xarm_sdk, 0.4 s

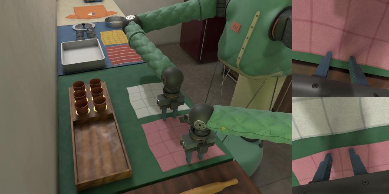R 647 142 20, 0 0 -100, -99 15 0, 38. L 681 379 19, -1 0 -100, -99 15 1, 38. Base. Camera 1078 771 709, -35 -71 -61, -90 44 0
right.set_servo_cartesian([647.1, 142.2, 19.8, -179.8, 0.2, -98.6])
right.set_gripper_position(296)
left.set_servo_cartesian([681.5, 379.5, 19.5, 179.7, -0.1, -98.6])
left.set_gripper_position(294)
base.move(0.0, 0.0, 0.0)

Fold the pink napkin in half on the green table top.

right.set_servo_cartesian([646.4, 142.6, 10.2, -179.8, 0.2, -98.5])
left.set_servo_cartesian([681.3, 379.7, 10.0, 179.8, -0.1, -98.6])
